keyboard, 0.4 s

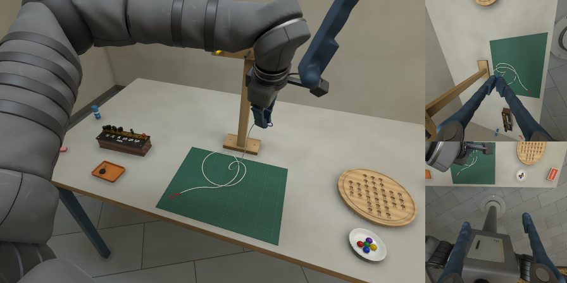R 158 90 194, 0 100 0, 99 0 -15, 124. L 125 338 474, 10 93 36, -55 36 -76, 1. Camera 633, 0 65 76, 100 0 0

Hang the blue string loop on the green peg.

L> d2 r66 w50 q13 l8 x1
